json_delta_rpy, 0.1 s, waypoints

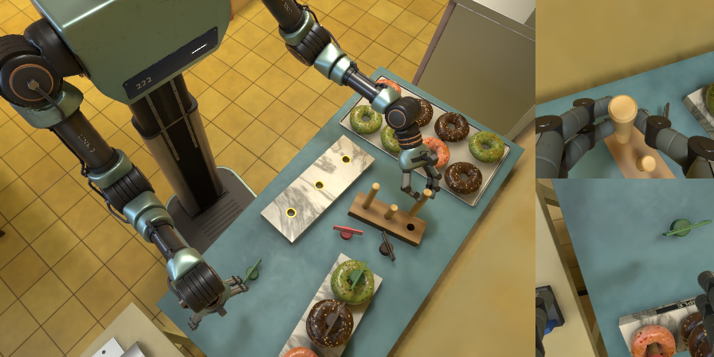R 499 -229 228, 0 0 -100, 0 100 0, 126, tips 0 -75 146, 12 74 147, -12 74 147. L 633 366 223, 72 -18 -67, -25 -97 -1, 13, tips 0 15 145, 12 -16 146, -12 -16 147. Base. Camera 694 -202 1190, -35 26 -90, 65 76 -3

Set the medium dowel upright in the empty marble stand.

{"right": {"position": {"x": -0.3, "y": -0.2, "z": 0.2}, "rotation": {"roll": 0.0, "pitch": -0.1, "yaw": 0.0}}, "left": {"position": {"x": -46.8, "y": 8.1, "z": 26.1}, "rotation": {"roll": -0.6, "pitch": -0.4, "yaw": -4.9}, "grip": 0.00, "thumb": {"thumb_x": 0.0, "thumb_y": -22.0, "thumb_z": -11.1}, "index": {"index_x": 0.0, "index_y": 18.9, "index_z": -7.9}, "middle": {"middle_x": 0.0, "middle_y": 19.0, "middle_z": -8.0}}, "base": {"forward": 0.0, "left": 0.4, "turn_left": 0.0}}
